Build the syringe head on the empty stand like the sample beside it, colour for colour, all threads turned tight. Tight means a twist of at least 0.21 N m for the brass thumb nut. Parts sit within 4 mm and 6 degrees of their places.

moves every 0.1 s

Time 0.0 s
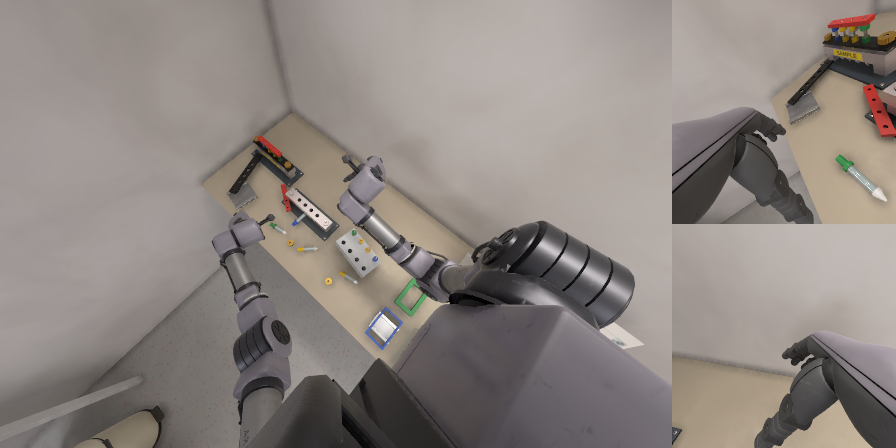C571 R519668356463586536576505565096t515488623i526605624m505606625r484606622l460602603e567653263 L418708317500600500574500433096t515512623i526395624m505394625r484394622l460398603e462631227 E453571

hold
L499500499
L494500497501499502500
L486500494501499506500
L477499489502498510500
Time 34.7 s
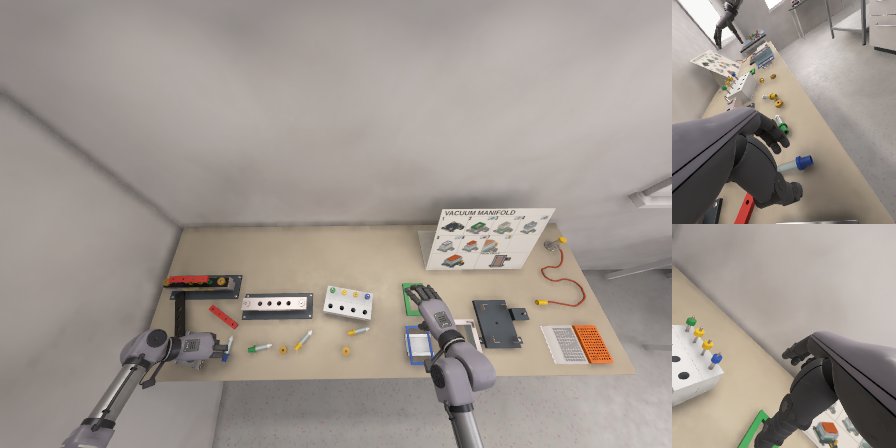C562 R564690275491594533476466591096t515488623i526605624m505606625r484606622l460602603e569640158 L393724242500600490401499485050t514486624i523421625m505421626r489460566l473462560e385627184 E500562

L494500506492490505500
L493500507490487506500
L493500507489485507500
L492500507489485507500
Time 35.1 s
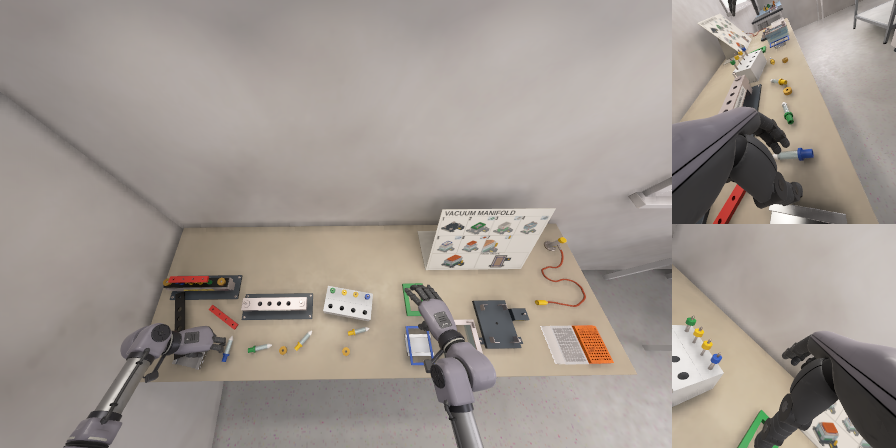C562 R564690275491594533476466591096t515488623i526605624m505606625r484606622l460602603e569640158 L390724244495597476406487467050t514486624i523421625m505421626r489460566l473462560e386629186 E500562

L492500507489485507500
L491500507490485507500
L492500506491485507500
L491500507491484507500
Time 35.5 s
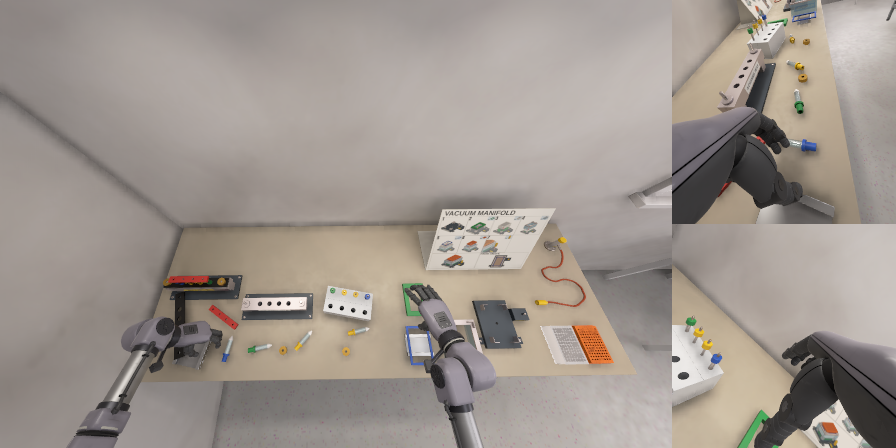C562 R564690275491594533476466591096t515488623i526605624m505606625r484606622l460602603e569640158 L387723246493592461418472451050t514486624i523421625m505421626r489460566l473462560e388632189 E500562

L491500507491484507500
L491500507491484508500
L491500506492484508500
L492501507493484507500
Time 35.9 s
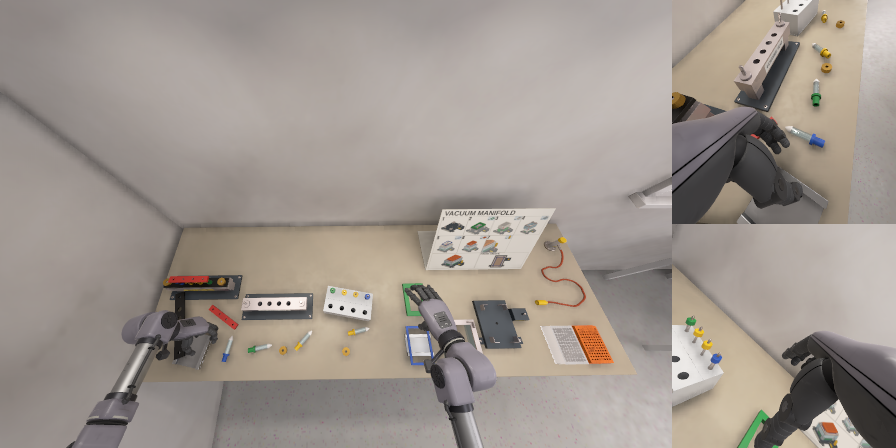C562 R564690275491594533476466591096t515488623i526605624m505606625r484606622l460602603e569640158 L383723249494585448435457437050t514486624i523421625m505421626r489460566l473462560e390634193 E500562

L491501506493483508500
L491500506493483508500
L491500506494483508500
L490500506494483508500
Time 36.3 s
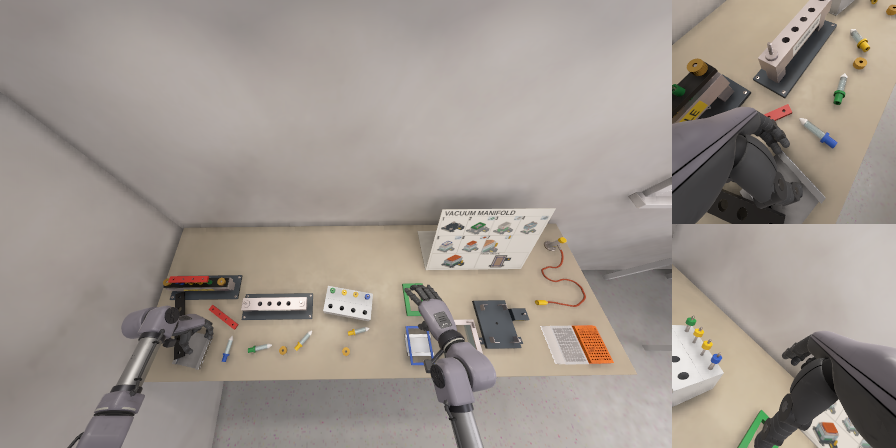C562 R564690275491594533476466591096t515488623i526605624m505606625r484606622l460602603e569640158 L379723251499579439457445429050t514486624i523421625m505421626r489460566l473462560e392636196 E500562

L491500506495483508500
L491500506495483508500
L491500505496483508500
L490500506496483508500
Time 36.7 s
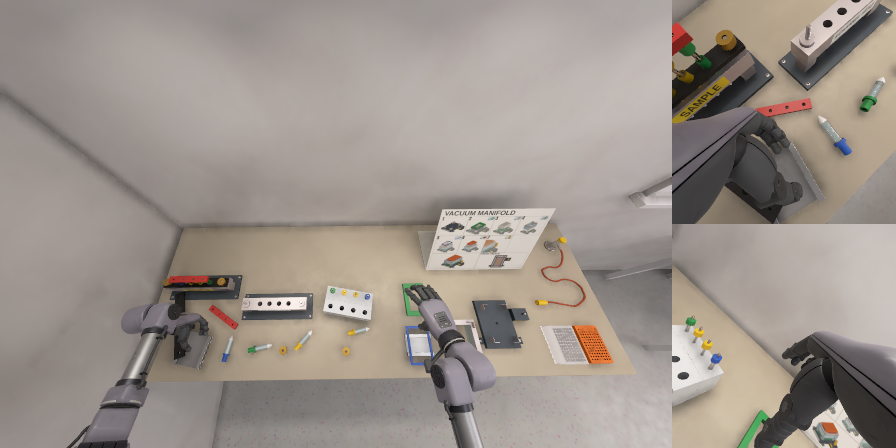C562 R564690275491594533476466591096t515488623i526605624m505606625r484606622l460602603e569640158 L376723253507575435483436425050t514486624i523421625m505421626r489460566l473462560e393637198 E500562

L490500505496483508500
L491500505496483508500
L491500505497483508500
L491500505498483509500
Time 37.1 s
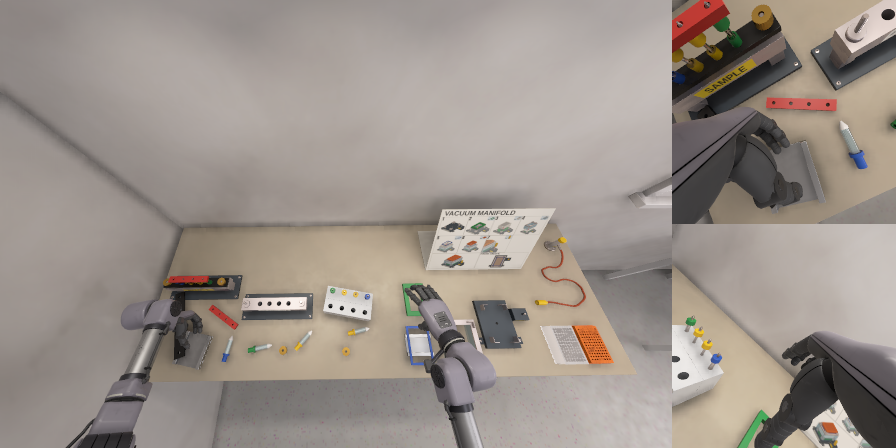C562 R564690275491594533476466591096t515488623i526605624m505606625r484606622l460602603e569640158 L372723255515573433509432427050t514486624i523421625m505421626r489460566l473462560e394638201 E500562

L490500505498483509500
L491499505498483508500
L491499505499482509500
L491499504499483509500
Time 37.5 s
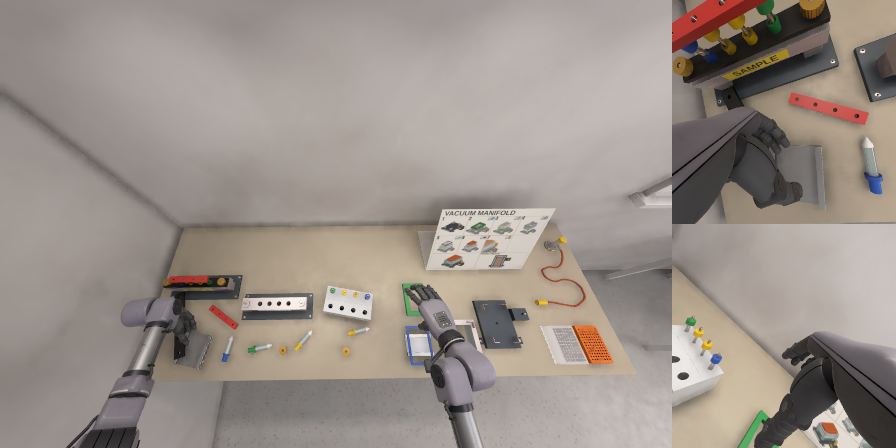C562 R564690275491594533476466591096t515488623i526605624m505606625r484606622l460602603e569640158 L369723258522574437536433435050t514486624i523421625m505421626r489460566l473462560e395638203 E500562

L491500504500483509500
L490499505500482509500
L490499505501482509500
L491499504501483509500
